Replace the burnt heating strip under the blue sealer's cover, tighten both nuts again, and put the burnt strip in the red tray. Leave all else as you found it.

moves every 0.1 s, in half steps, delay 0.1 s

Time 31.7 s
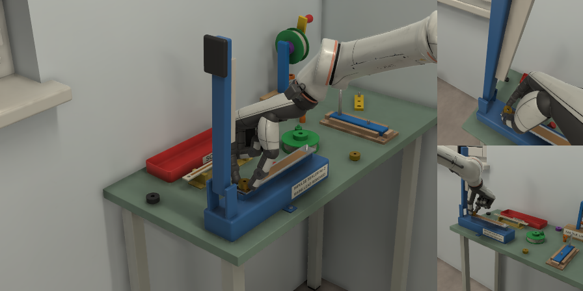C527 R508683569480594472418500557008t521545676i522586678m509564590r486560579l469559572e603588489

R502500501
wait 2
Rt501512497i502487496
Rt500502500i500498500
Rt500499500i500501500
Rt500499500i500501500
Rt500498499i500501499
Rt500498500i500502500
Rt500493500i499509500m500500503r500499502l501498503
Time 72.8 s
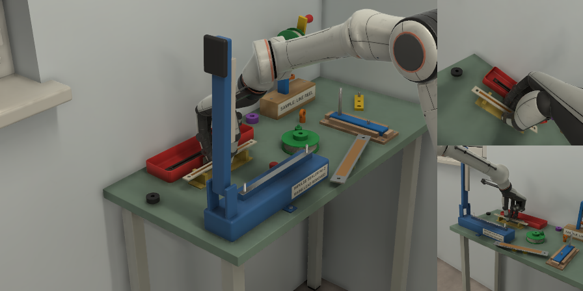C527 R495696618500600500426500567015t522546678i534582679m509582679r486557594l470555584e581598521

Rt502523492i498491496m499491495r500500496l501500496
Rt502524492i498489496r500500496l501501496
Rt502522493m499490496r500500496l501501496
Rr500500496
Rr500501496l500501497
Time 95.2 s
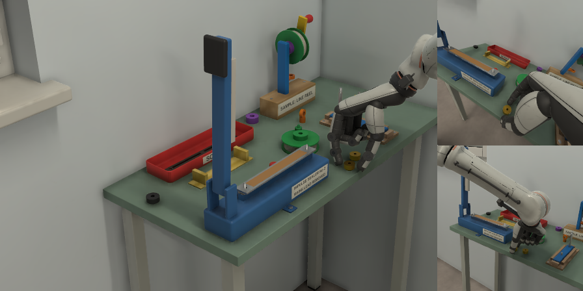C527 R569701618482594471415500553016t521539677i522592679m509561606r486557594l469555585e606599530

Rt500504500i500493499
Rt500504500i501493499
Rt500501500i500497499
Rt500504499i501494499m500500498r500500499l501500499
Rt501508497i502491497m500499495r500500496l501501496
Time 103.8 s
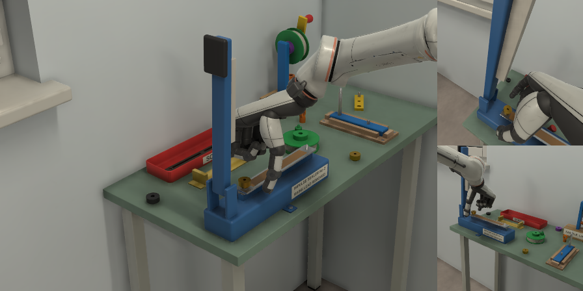C527 R508682569481594472416500554056t521513677i522619678m509562606r486557594l469556584e602588491

hold
hold
R534500481498500499500
R565500464
R562498476
R546500501
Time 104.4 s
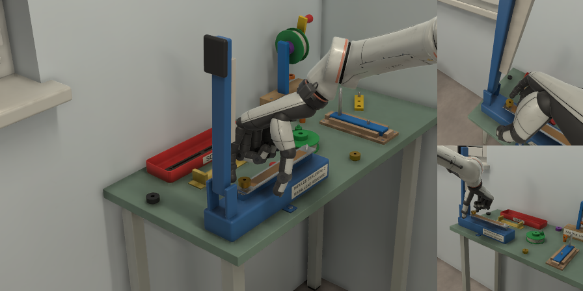C527 R515682565481594471416500554056t521514677i522620678m509562606r486557594l469556584e605589486

R540502498i500490500
R540502479i501487500
R519500467i502487500
R492500465
R474500473i500499500
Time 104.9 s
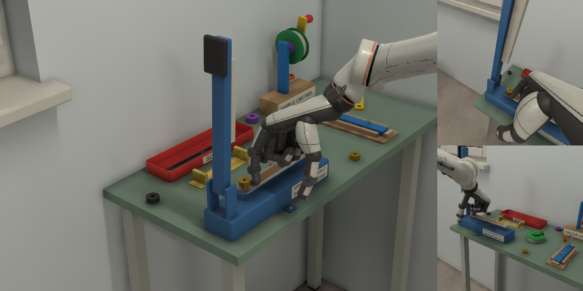C527 R525682562481594471416499554055t521513677i521616678m509562606r486557594l469556584e608589478

R464498482i500504500
R460500497500498500500i500508501
R462500517i500511501
R484500532i498514500
R508500537i497511499
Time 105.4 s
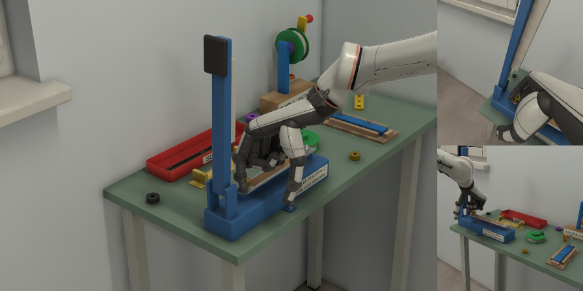C527 R516682559482594471415500553053t521514677i523613679m509562606r486557594l469556584e608589481

R528500532i497505499
R537500524i498497500
R543500502i499492501
R542500480i500490501
R520500470i501488501
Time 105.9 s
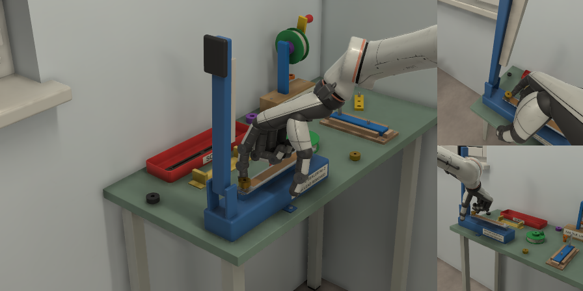C527 R523682565481594471415500553061t521513677i518629677m509562606r486557594l469556584e607589480

R491500467i502490500
R472500472i503495500
R462500478
R458500496i502506501
R461500515i501509501
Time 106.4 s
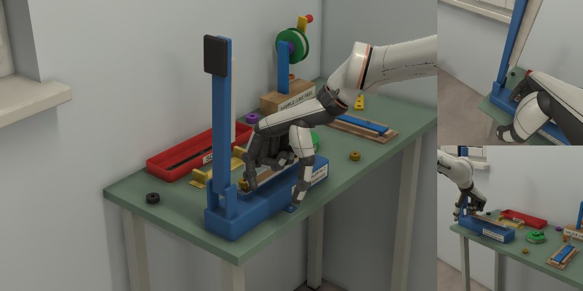C527 R520682558482594471416500554051t521513677i522610678m509562606r486557594l469556584e609589478

R485500530i500512500
R509500536i499511500
R527500534i497506499
R536500526i497498500
R544500505i497492500
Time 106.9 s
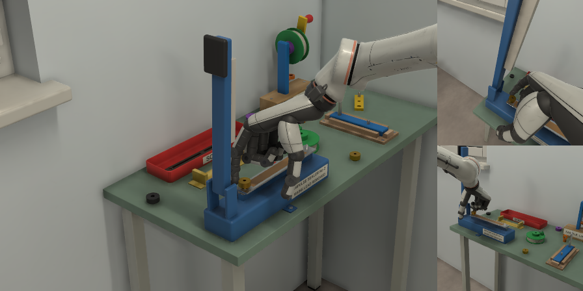C527 R518682565482594471415500552061t521514677i522631677m509562606r486557594l469556584e606589484

R543500481i499488501
R521500468i501486501
R492500465i502488501
R473500471i502494500
R463500481i502499500
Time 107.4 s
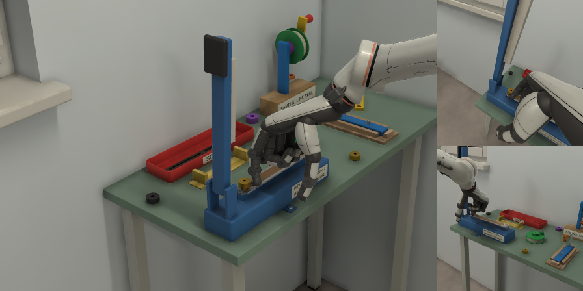C527 R524682561481594471416499554054t521513677i520615678m509562606r486557594l469556584e609589477

R460500497i502504500
R462500513i501507500
R475500515i500511500
Ri499511500
Ri499507500
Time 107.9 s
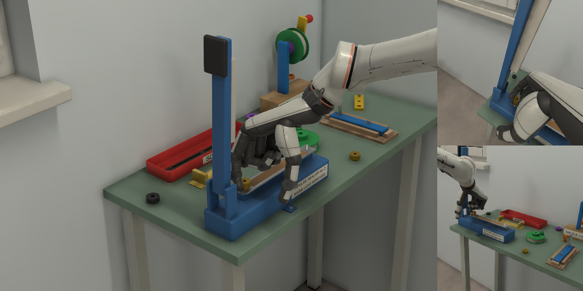C527 R515682559482594471415501553054t521514677i523616678m509562606r486557594l469556584e607589482

Ri499502500
R503500502i499498500
R510500515
R517500526
R529500530i499496500
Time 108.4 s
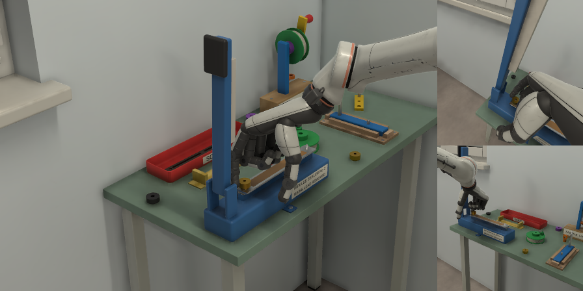C527 R515682561482594470415500553058t521513677i523623678m509562606r486557594l469556584e607589483

R540500523i498492500
R550500501i499487501
R550500478i500485501
R519500467i502487501
R483500469i501499500
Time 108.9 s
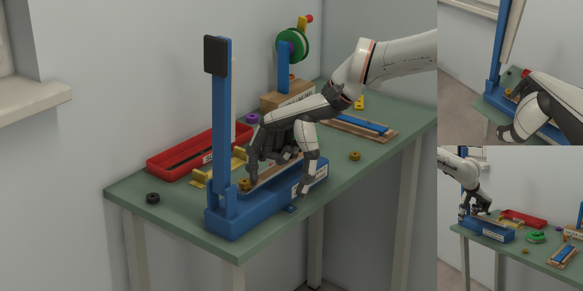C527 R525682564481594471416499554055t521513677i520618678m509562606r486557594l469556584e607589480

R463500472i501504500
R457498478i500505500
R454498499i500509500
R461500524i499509500
R492500534i499508499
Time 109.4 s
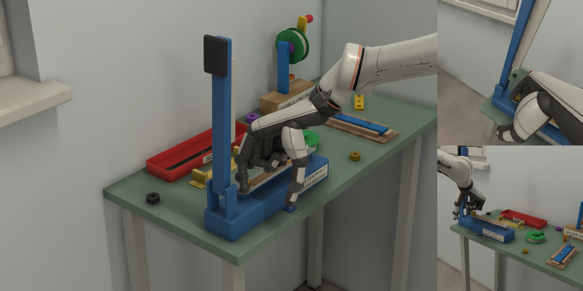C527 R517682558482594471415500553054t521514677i522615678m509562606r486557594l469556584e609589479

R520500533i499504499
R538498529i500499500
R546498524i499494500
R550500501i500489501
R542500476i501488501
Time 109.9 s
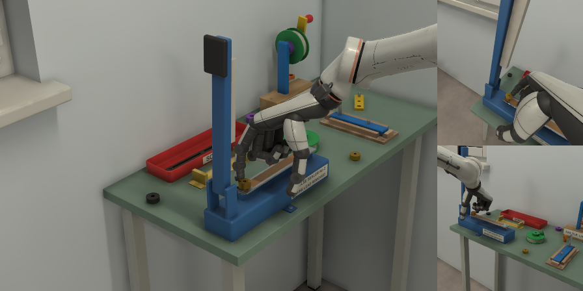C527 R521682566482594471415500553061t521514677i520629677m509562606r486557594l469556584e606589484

R513500466i501491501
R482500467i500498500
R463500472i500502500
R456498479i500504500
R453498501i500508500
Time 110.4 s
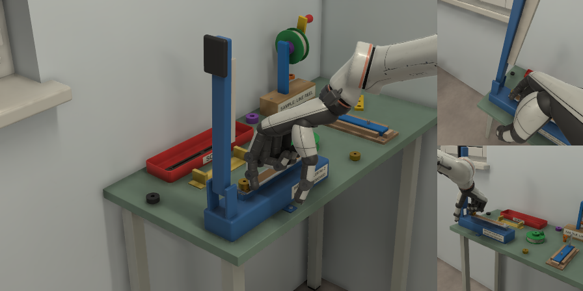C527 R522682559482594471415500553052t521514677i521612678m509562606r486557594l469556584e609589477

R463500525i500509500
R492500534i499509500
R520500533
R538498529
R546500524i499495499
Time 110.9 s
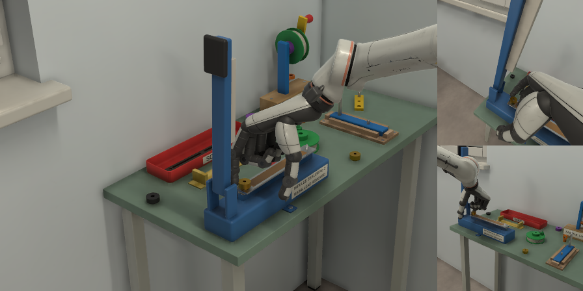C527 R516682563482594471415500553060t521514677i522627678m509562606r486557594l469556584e606589484

R548500500i499490500
R542500476i501489500
R513500466i501492500
R481500468i501497500
R464500470i500501501
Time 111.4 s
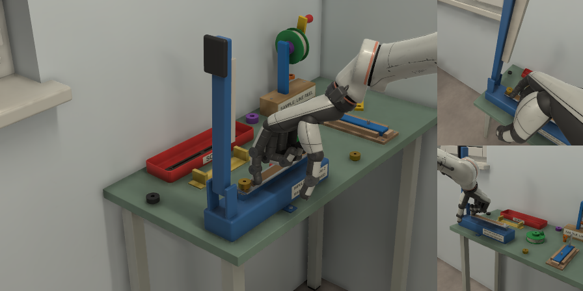C527 R525682562481594471416499554055t521513677i521618677m509562606r486557594l469556584e608589478

R456498479
R452500502i500509501
R452500530i500510500
R455502557i499509499
R460502565i500502499
